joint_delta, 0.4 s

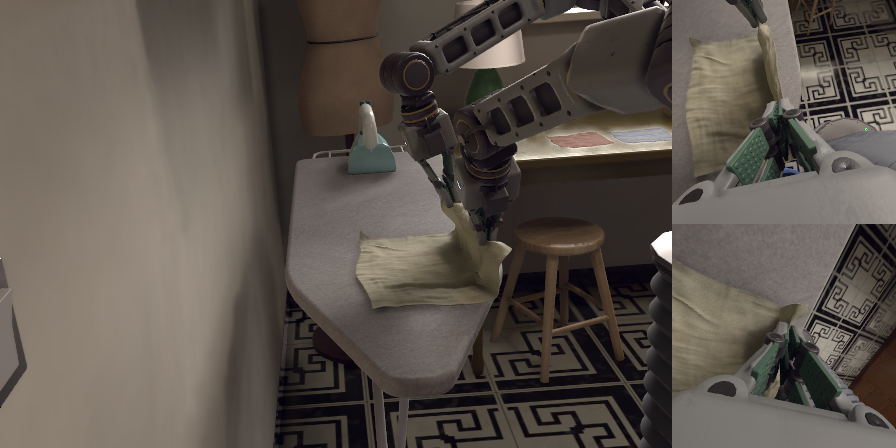R joints -4 121 -8 111 121 -85 105, 392 -492 973, -29 1 -96, -96 2 29, 3. L joints 119 -4 -113 92 140 -37 162, 395 -297 981, -13 -54 -83, -99 3 14, 2. Torso joints 280. Camera 763 789 1415, -12 -93 -34, -99 15 -7

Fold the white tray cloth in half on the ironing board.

R316516652389527455483497 L441501513411515437442498
